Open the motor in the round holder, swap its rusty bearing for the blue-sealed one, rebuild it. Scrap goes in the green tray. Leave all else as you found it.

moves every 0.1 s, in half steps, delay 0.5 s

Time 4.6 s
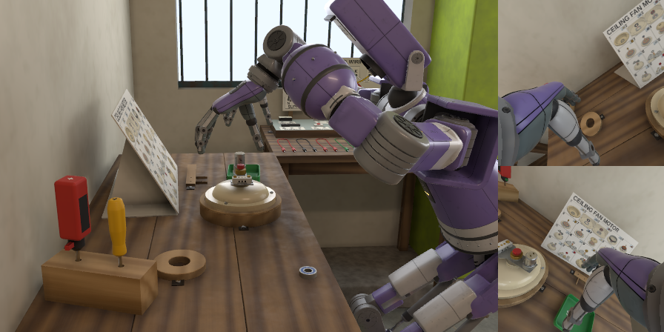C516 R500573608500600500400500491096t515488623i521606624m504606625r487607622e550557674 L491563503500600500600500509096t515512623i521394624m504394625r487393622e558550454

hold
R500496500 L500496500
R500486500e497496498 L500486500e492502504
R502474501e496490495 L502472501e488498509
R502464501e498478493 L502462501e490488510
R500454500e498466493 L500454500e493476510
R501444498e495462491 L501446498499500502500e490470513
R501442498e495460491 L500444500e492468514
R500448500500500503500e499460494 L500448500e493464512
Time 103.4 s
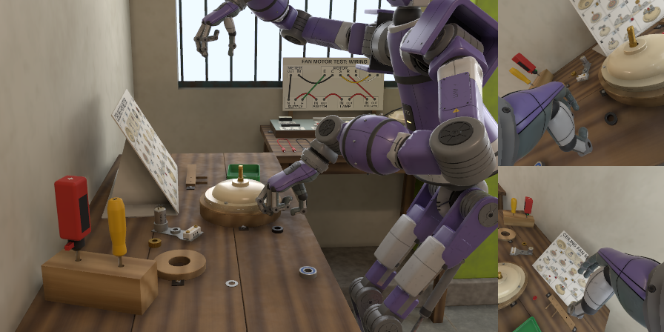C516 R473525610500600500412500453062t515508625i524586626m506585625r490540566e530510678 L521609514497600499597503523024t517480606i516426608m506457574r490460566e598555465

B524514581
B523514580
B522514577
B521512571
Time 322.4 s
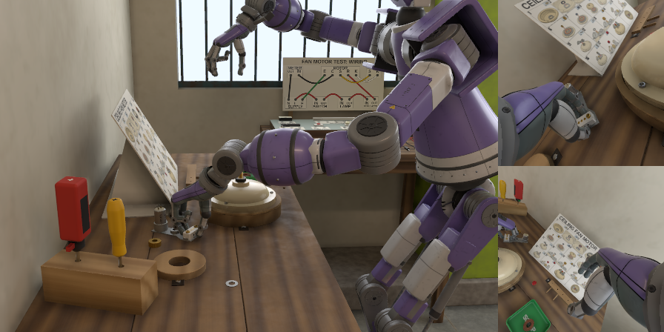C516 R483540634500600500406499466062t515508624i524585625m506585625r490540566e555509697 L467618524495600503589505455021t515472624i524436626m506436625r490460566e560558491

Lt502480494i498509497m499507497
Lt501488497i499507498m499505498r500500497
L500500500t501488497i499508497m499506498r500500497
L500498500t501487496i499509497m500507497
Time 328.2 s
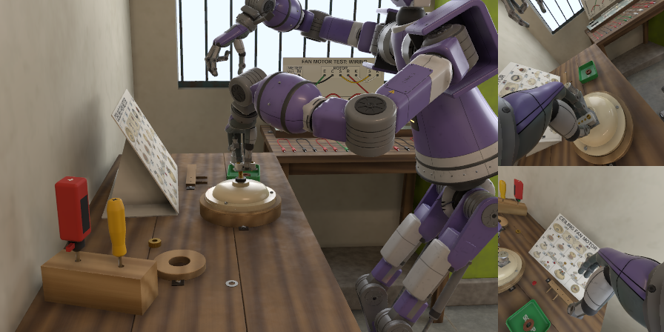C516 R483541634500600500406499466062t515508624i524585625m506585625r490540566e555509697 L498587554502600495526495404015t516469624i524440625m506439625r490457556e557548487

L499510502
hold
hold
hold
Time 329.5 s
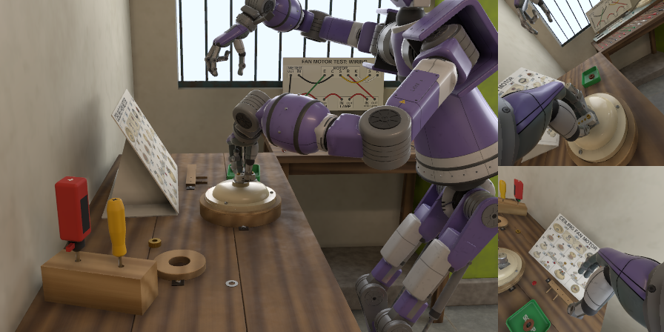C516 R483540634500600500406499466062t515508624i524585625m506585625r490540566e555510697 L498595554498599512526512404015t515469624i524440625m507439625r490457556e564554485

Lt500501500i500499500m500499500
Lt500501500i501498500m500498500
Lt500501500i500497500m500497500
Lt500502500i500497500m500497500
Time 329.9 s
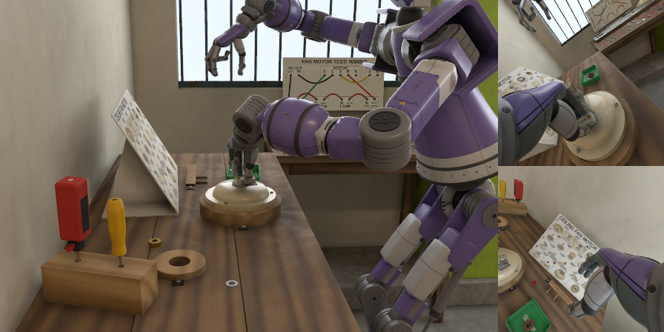C516 R483540634500600500406499466062t515508624i524585625m506585625r490540566e555510697 L498596554498599512526512404015t515469624i524440625m507439625r490457556e564554485

Lt500507500i500492500m500492500r500502504
Li500493500m500492500r500501505
Lm499491501r500501505
Lt500500499i499498500m499493501r500501505
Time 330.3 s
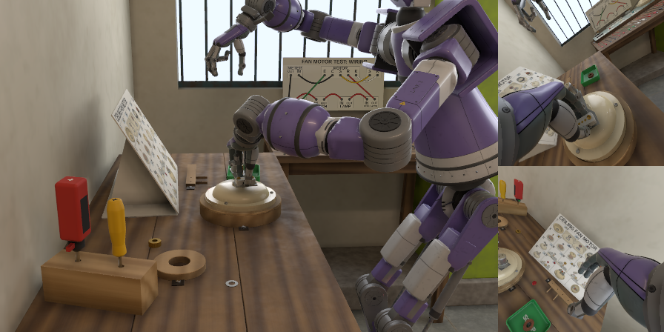C516 R483540634500600500406499466062t515508624i524585625m506585625r490540566e555510697 L498596554498599512526512404020t515472625i525438625m507438625r490457556e564554485

Lt500498500r500501505
Lr500501504
L499484502
L499454502m501497500
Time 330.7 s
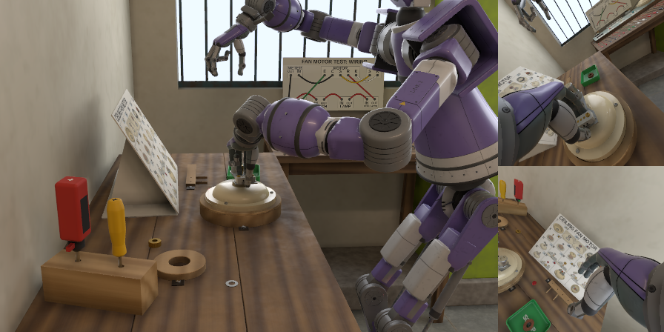C516 R483540634500600500406499466062t515508624i524585625m506585625r490540566e555510697 L498596554498599512526512404032t515478625i525431626m507432625r490458560e564554485

L499430502
L500426500m501501500
L500448500m500503500
L500474500
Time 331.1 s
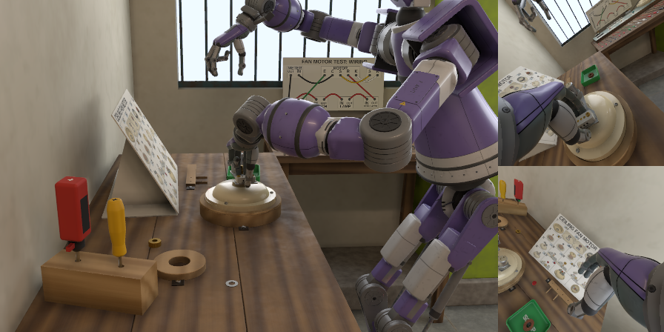C516 R483540634500600500406499466062t515508624i524585625m506585625r490540566e555510697 L498596554498599512526512404033t515477625i524430625m505428625r490459566e564554485

Lm500502500
L500500500
hold
Lt500501500i500498500m500501500
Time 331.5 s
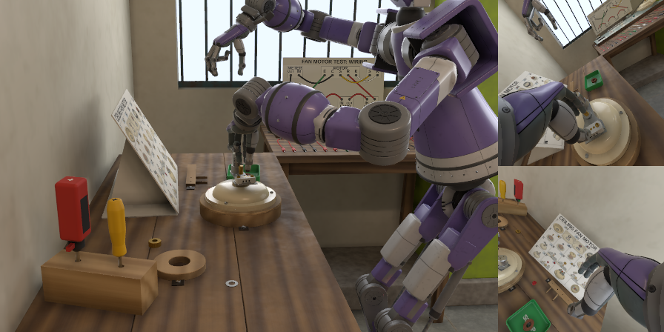C516 R483540634500600500406499466062t515508624i524585625m506585625r490540566e555510697 L498583554498599512526512404034t515477625i524430625m506427625r490460566e562549484

Lt500508501i499489502m499508496
Lt500521501i496477501m499524477
Lt500530499i495470499m499525461
Lt500528497i494475496m502516460
Li495486497m502505475
Lm500502490
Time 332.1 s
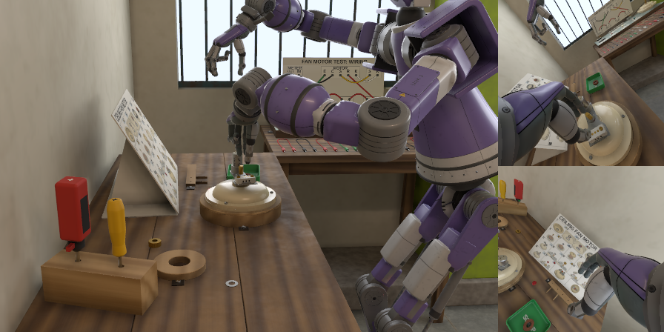C516 R483540634500600500406499466062t515508624i524585625m506585625r490540566e555510697 L498581554498599512526512404033t515477625i524429626m506430625r490460566e562549484

Lm500501494
Lm500500495
hold
hold
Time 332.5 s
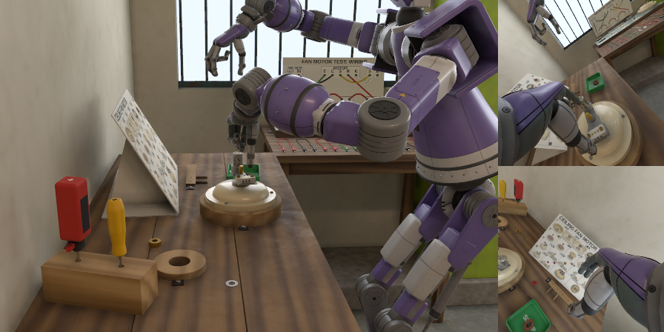C516 R483540634500600500406499466062t515508624i524585625m506585625r490540566e555510697 L498581554498599512526512404067t515508624i518397625m506456584r490460566e562549484

hold
L498510466498490499500t500491502i499509502
L495520431498480499500t500485502i499515502e537490465
L493528404498472499500t500484499i499517497e551486456
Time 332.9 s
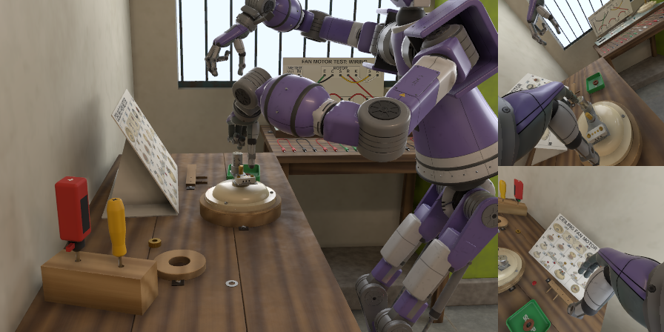C516 R483540634500600500406499466062t515508624i524585625m506585625r490540566e555510697 L498581554498599512526512404072t515512623i516394624m506457574r490460566e562549484

L492530395498470499500t500488495i500512493
L492532393497468498500t500490488i500511486
L493532394496468499500t501489484i502511485
L492532393496468499500t501490487i502510490
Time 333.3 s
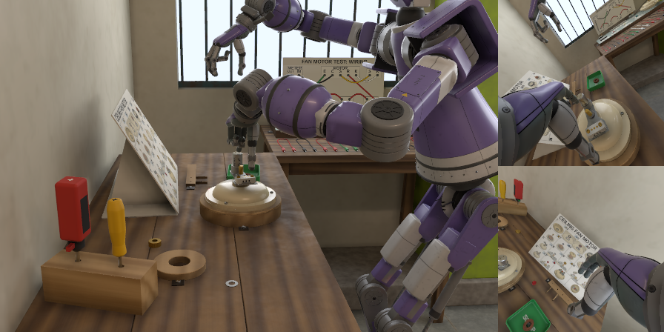C516 R483540634500600500406499466062t515508624i524585625m506585625r490540566e555510697 L497584545497599511535511407056t515502625i515406626m506457574r490460566e565548480

L492532393497468498500t501492493i502508496
L491532390497468498500t500497497i500503499
L492532393496470499500t500495499i500503499
L492532393496468499500t500498499i500502499
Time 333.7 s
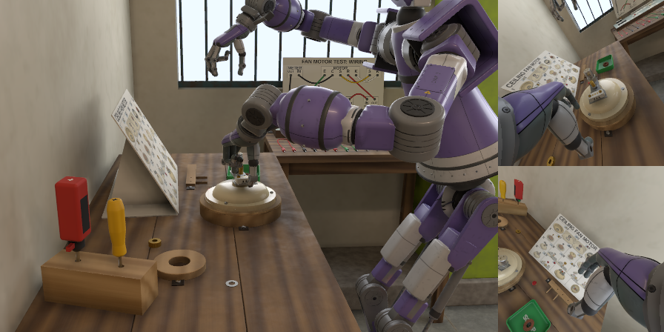C516 R483541634500600500406499466062t515508624i524585625m506585625r490540566e555509697 L496590526497600509553509416035t516489614i515421612m506457574r490460566e576546473

L493530394497468498500t500499500i500501500e516490489
L493532391497468498500t500501500e510492493
L492532393496470499500t500498500i500503500m500500498r500500499e504498498
L492528408496474499500t500499500i500500501m499500500r500500501
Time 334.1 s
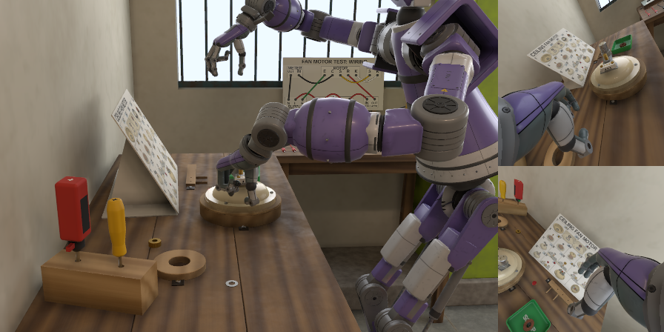C516 R483540634500600500406499466062t515508624i524585625m506585625r490540566e555509697 L494597503496600506571507430024t516481606i517428607m506457574r490460566e583545469

L493522427497478500500t500498500i500502500m500500499r500500499
L496512459497486500500t501499500i500498500m500500501r500500501
L500504487
hold
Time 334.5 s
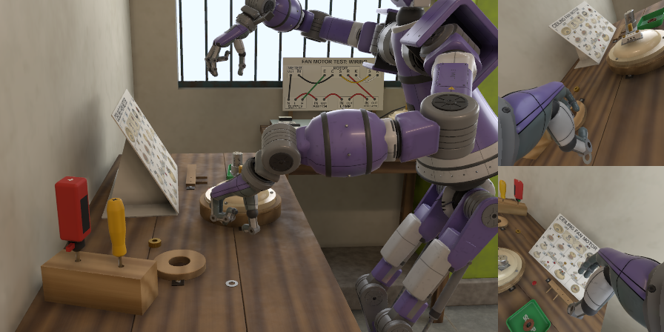C516 R483540634499600500406499466062t515508624i524585625m506585625r490540566e555509697 L493603480497600503585504447022t516480606i517429607m506457574r490460566e586544468

hold
hold
L498526503
L496552505
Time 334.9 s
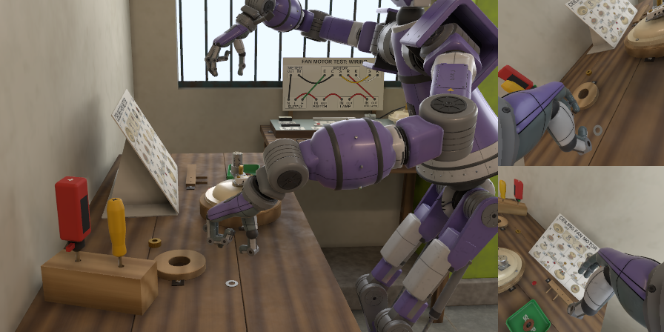C516 R483540634500600500406499466062t515508624i524585625m506585625r490540566e555509697 L492606470497600502590504457020t517478606i517429608m506457574r490460566e585544468

L498570506
L499566502
L502552501
L500534500
L500522500
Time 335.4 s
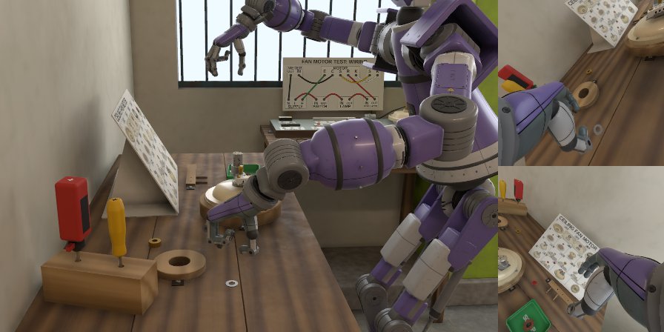C516 R484540634500600500406499466062t515508624i524585625m506585625r490540566e555509697 L492611471497600501590503457020t517478606i517428608m506457574r490460566e584547470

L500520500
hold
L500504500
hold
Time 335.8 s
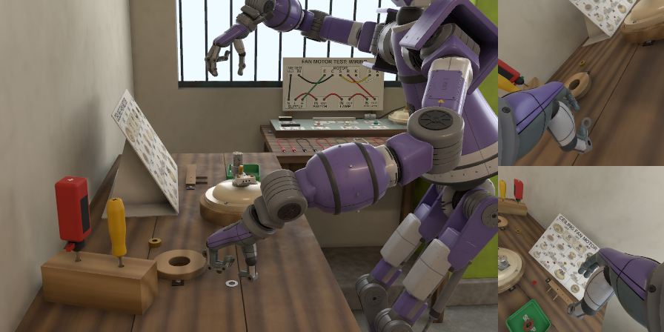C516 R483540634500600500406499466062t515508624i524585625m506585625r490540566e555509697 L492622471497600501590503456020t517478606i517428608m506457574r490460566e582552473

hold
Lt500496501i500505500
hold
hold
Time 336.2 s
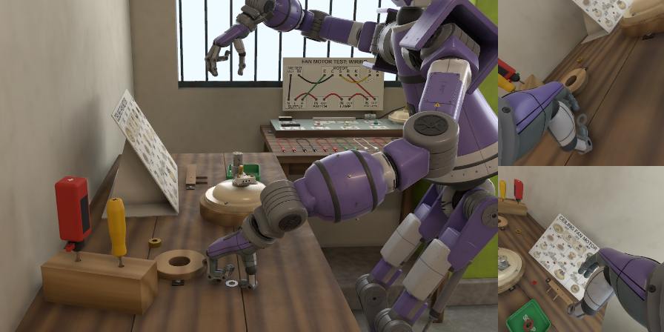C516 R483540634500600500406499466062t515508624i524585625m506585625r490540566e555509697 L492625471497600501590503457020t517477606i517428608m506457574r490460566e581554474

Lt500497500i500505500
Li500505500
Lt501498500i501505500
Lt501497500i501505500
Lt501497500i501505500
Lt500499500i500501500
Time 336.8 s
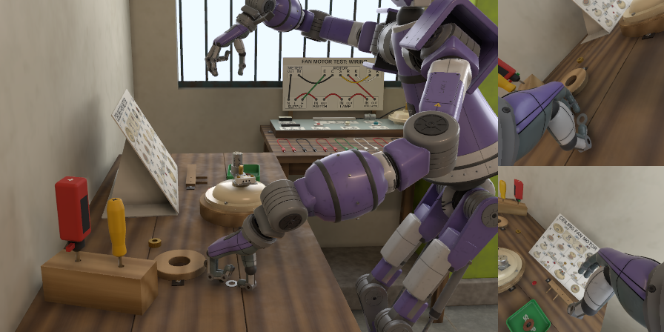C516 R484540634500600500406499466062t515508624i524585625m506585625r490540566e555509697 L492625471497600501590503457014t517474606i517434608m506457574r490460566e581554474

Li500502498m500500499r500500499
Lt500497498i500504497m500500497r500500497
hold
Lt500496499i501505498m500500497r500500497
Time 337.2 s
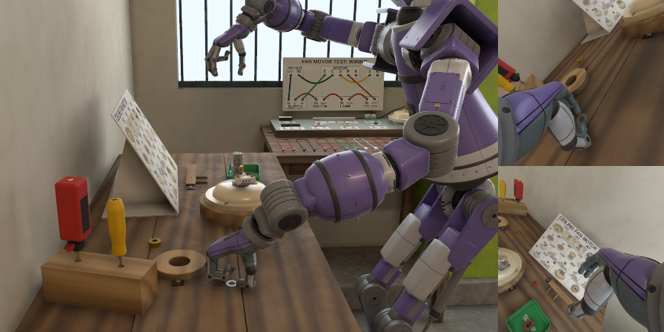C516 R484540634500600500406499466062t515508624i524585625m506585625r490540566e555509697 L492625471497600501590503457010t517472606i518438608m506457574r490460566e581554474

L500500500t500497499m500500497r500500497
hold
L499498502m500500497r500500497
L499492502
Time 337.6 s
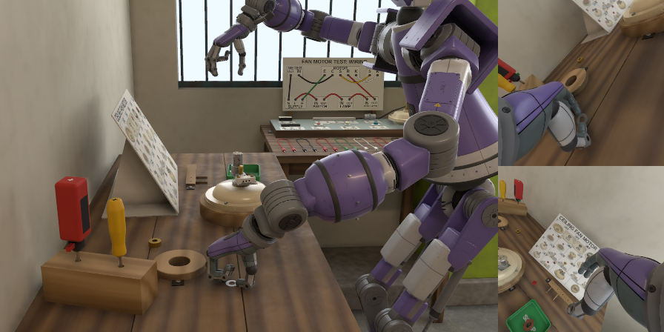C516 R483540634500600500406499466062t515508624i524585625m506585625r490540566e555509697 L492625471497600501590503457009t518471606i518438608m506457572r490459564e581554474

L500488500t499498498i501505498m500500497r500499497
L500482497t499499499i501504499m500499498r500499499
L500476500m500499500
L500478500r500500501
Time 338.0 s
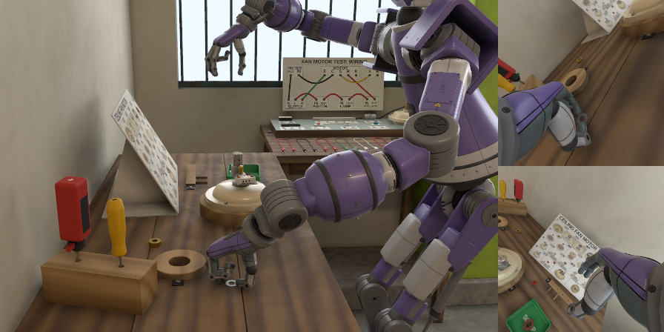C516 R483540634500600500406499466062t515508624i524585625m506585625r490540566e555509697 L492625471497600501590503457009t518471607i518437608m506457568r490459561e581554474

L500488500i500504498m500500502
hold
hold
hold
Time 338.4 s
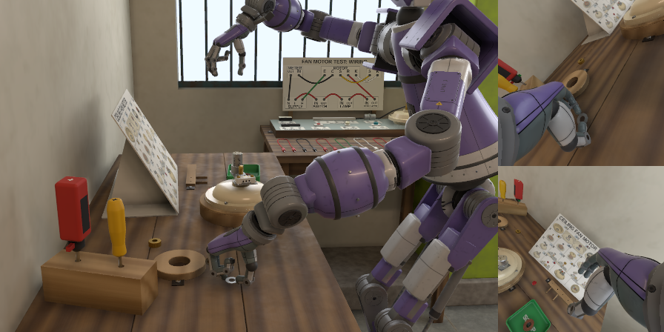C516 R483540634500600500406499466062t515508624i524585625m506585625r490540566e555509697 L492622471497600501590503457009t518471607i518437609m506456566r490459559e582552473

L501470516500496500500
L501438531500494500500e521460473
L503414542500492500500
L503408548501490498500
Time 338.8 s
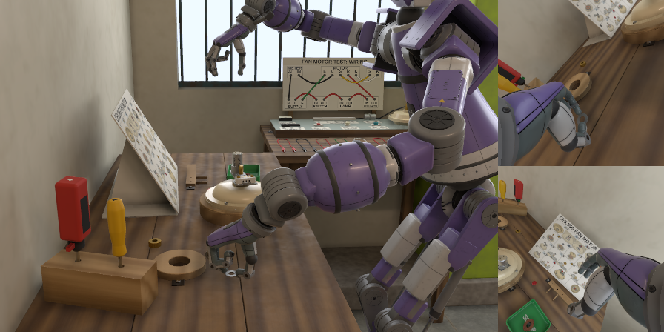C516 R483540634500600500406499466062t515508624i524585625m506585625r490540566e555509697 L492619471497600501590503457009t518471607i518438609m506456568r490459559e583551472

L501404551501488498500i501505498r500500501
L503406555501488498500t499498498
L503416568502484501500i501505497m500500499r500500499
L505436582502482501500t499497498i501506497m500500498r500499498
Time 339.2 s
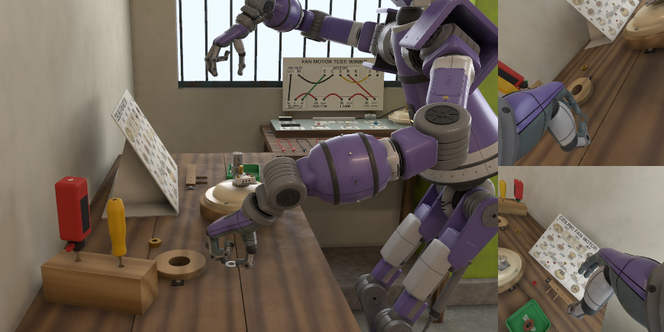C516 R483540634500600500406499466062t515508624i524585625m506585625r490540566e555509697 L492609477497600501592503460009t518471607i518438609m506456568r490459559e586545468

L504464596500478500500
L504484609501476498500m500500498
L503498611501474498500r500500499
L503500614502474501500
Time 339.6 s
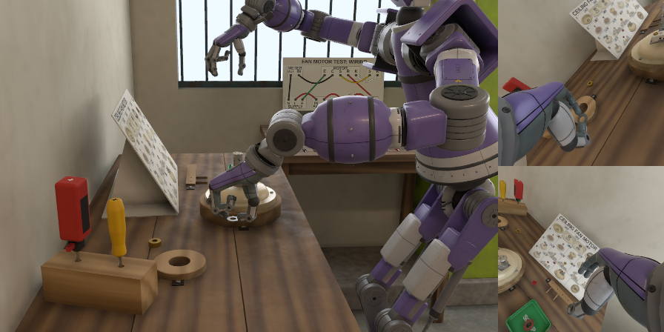C516 R483540634500600500406500466062t515508624i524585625m506585625r490540566e555509697 L492591487497600501595503467009t518471607i518438609m506456568r490459560e589537465

L505500612502474501500e441538540
L506500610500476500500
L505500612500476500500
L506504610501476498500
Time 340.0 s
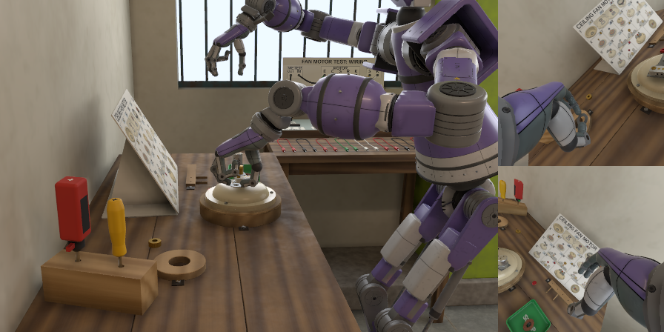C516 R483540634500600500406500466062t515508624i524585625m506585625r490540566e555509697 L493584507497600500598503483009t518471607i518438608m506456565r490458558e583541467

L506504610501474498500
L506506610500476500500e426534592
L504506594498480499500e440524585
L502506572498484499500e457518573
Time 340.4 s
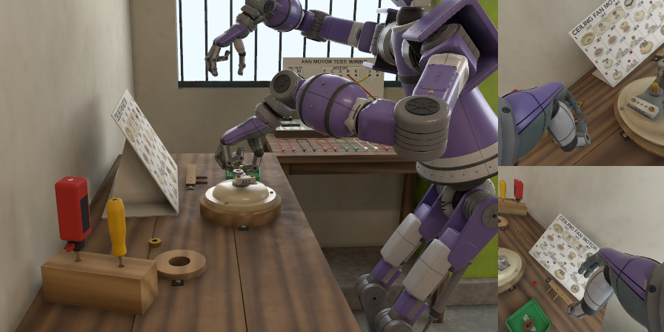C516 R483540634500600500406499466062t515508624i524585625m506585625r490540566e555509697 L494584530496600500600504501009t518471607i518438608m506456565r490458557e570550478

L501504541500490500500e476510544
L501502516t499498498i501505498e492504517
Lr500500501e499500502
L500500500t499499498i501504498m500500502
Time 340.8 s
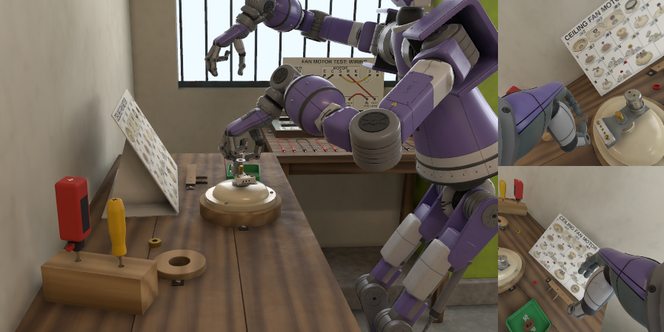C516 R483541634500600500406500466062t515508624i524585625m506585625r490540566e555510697 L495585553496600500598504519009t518471607i518438608m506456565r490458557e556557495

Lr500501502
Lm500500502
hold
hold
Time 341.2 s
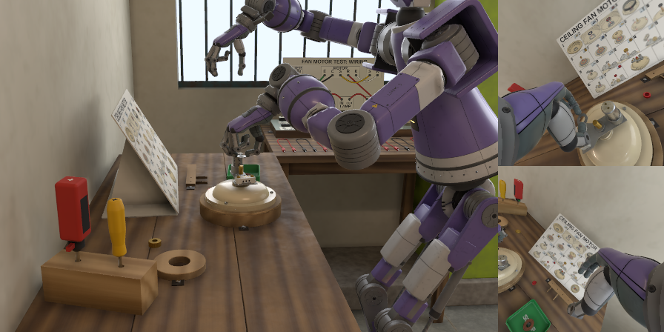C516 R483540634499600500406499466062t515508624i524585625m506585625r490540566e555510697 L495586561497600499597503525009t517471607i518438609m506456565r490458558e553558501

L500518510
L500534520
L500536520
L500526510
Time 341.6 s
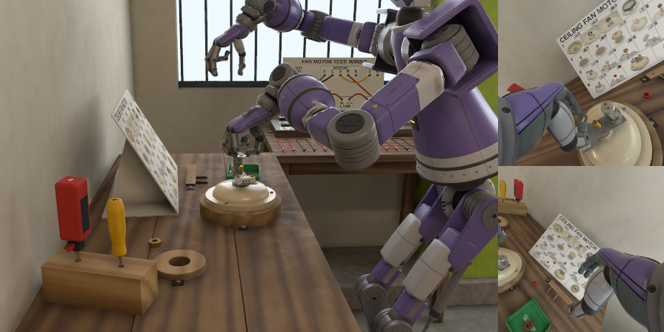C516 R483540634500600500406499466062t515508624i524585625m506585625r490540566e555510697 L495586561497600499597503525010t517471606i518438609m506456567r490459559e553558501

L500518503
L500510500
L500506500
L500506500
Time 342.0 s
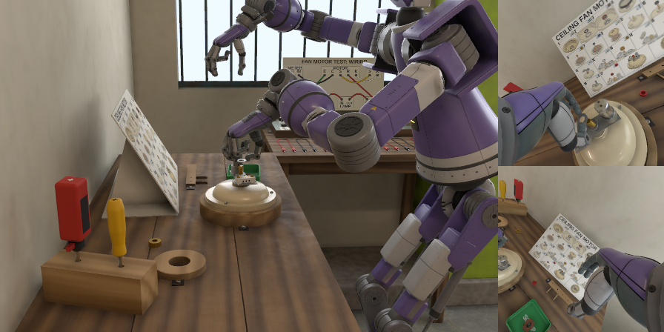C516 R483540634500600500406499466062t515508624i524585625m506585625r490540566e555510697 L495592564497600499597503525010t517471606i518438609m506456567r490459559e553561503

L500506500
L500506500
L500504500
L500502500
